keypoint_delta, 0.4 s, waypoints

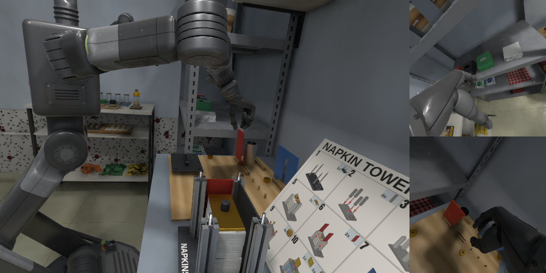R 152 198 806, 7 100 3, 88 -8 48, 20, tips 15 29 124, 23 64 125, 6 65 125, -10 41 66, -21 39 60. L -324 -1 1279, 0 100 0, -89 0 -46, 96, tips 15 12 123, 21 -106 124, 4 -106 125, -13 -107 122, -28 -104 102. Base. Camera 399, 3 30 95, 100 -9 0

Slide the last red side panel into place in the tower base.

R524513605498500506515498485t500500500m500500500r500500500l500500500 L500501502500500499500500499 B500500500
